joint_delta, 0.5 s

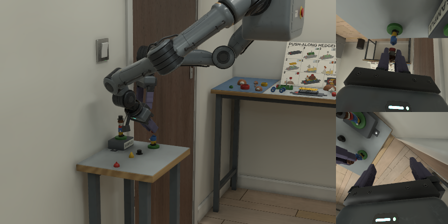R joints 32 -16 -10 62 -67 -97 -144, 527 25 150, 5 6 -100, 73 -68 0, 94. L joints 46 38 -70 69 -67 19 -2, 433 149 84, -23 -69 -69, 94 -35 4, 20. Torso joints 559. Camera -435 2007 633, 38 -89 -23, -92 -40 0

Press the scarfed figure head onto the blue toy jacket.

R500500501500500500500500 L500486497476498504510490
